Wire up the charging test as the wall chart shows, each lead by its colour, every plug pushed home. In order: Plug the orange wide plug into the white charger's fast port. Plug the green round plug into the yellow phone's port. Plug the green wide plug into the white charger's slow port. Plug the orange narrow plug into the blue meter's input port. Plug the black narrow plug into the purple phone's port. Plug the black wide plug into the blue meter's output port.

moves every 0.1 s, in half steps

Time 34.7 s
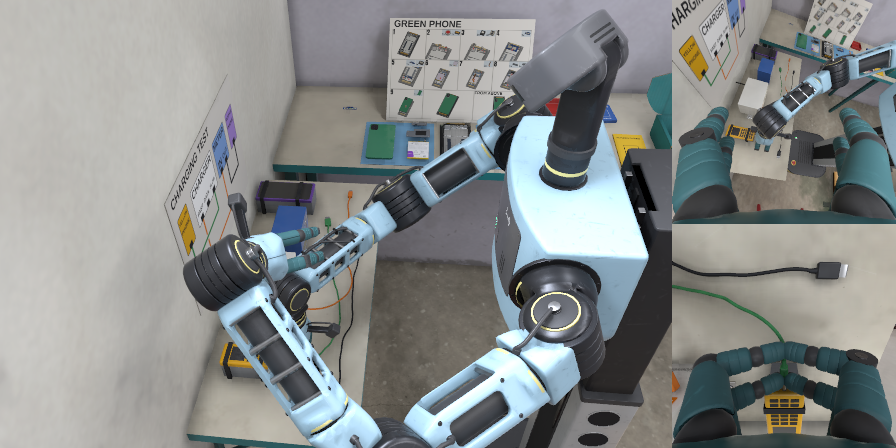C544 R466758422500600500487500401000t519496607i519505607m481508609r481492610e522702474 L466663405513566574598478502112t519566631i519434631m481434631r481566631e505678331

R491498504
R488498504
R488498504
R488498504
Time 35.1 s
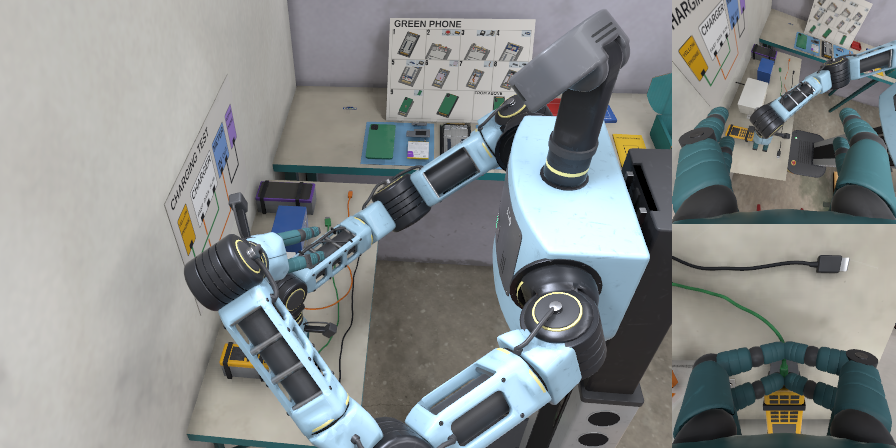C544 R464758422500600500487500401000t519496607i519505607m481508609r481492610e522701473 L467663405513566574598478502112t519566631i519434631m481434631r481566631e505678331

R485500505
R483500504
hold
hold
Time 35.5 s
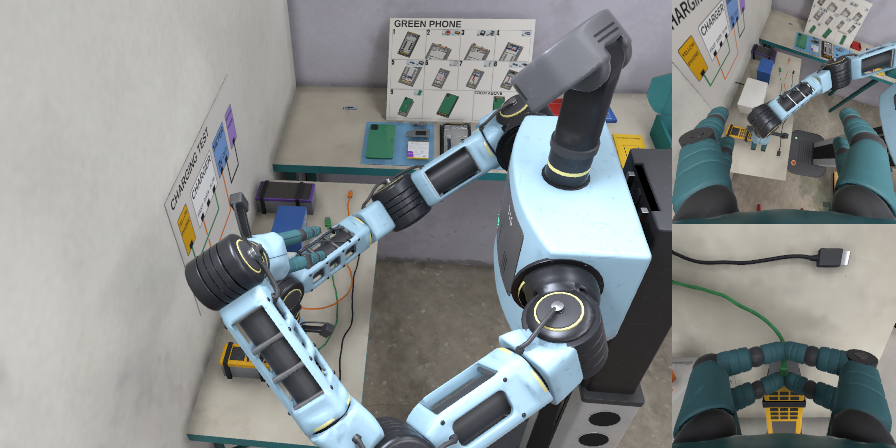C544 R463758422500600500487500401000t519496607i519505607m481507609r481492610e521700472 L467663405513566574598478502112t519566631i519434631m481434631r481566631e505677331

hold
hold
R495500504
R498500503
R503500502
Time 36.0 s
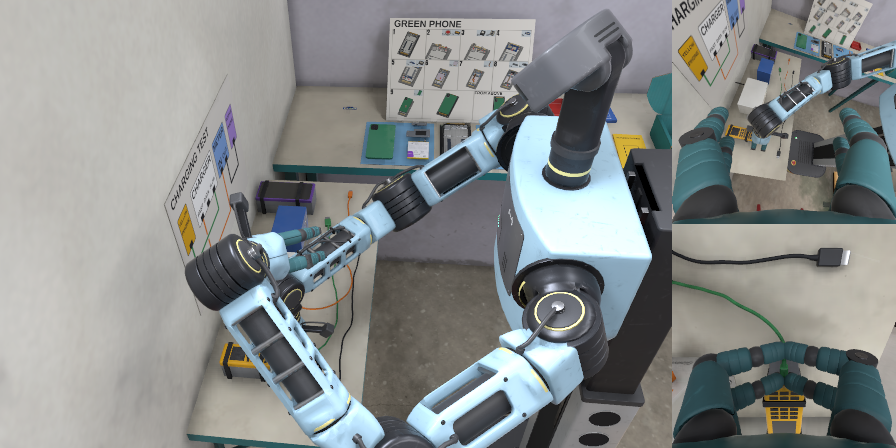C544 R463758422500600500487500401000t519496607i519505607m481508609r481492610e521700472 L467663405513566574598478502112t519566631i519434631m481434631r481566631e505678331

R506500501
hold
hold
hold
